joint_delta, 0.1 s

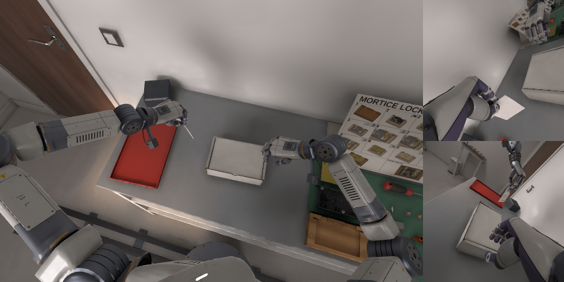R joints 41 44 -41 103 87 -71 -39, 502 -130 141, 0 14 -99, 19 97 14, 27, tips 15 26 124, 21 68 125, 4 68 125, -13 68 121, -27 70 109. L joints 122 59 -143 110 98 -8 -5, 565 219 203, 24 -16 -96, -67 69 -29, 0, tips 15 -41 124, 21 -52 125, 4 -52 125, -12 -47 121, -28 -49 109. Torso joints 776. Base. Camera 162 -5 946, 42 12 -90, 20 -98 -4

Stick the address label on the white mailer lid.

R500501500500500500500499t500501500i500500501m500501499r500500500l500500500 L451518573497571453404501t501492497i499506498m500502499r500500500l500499500 B500500500
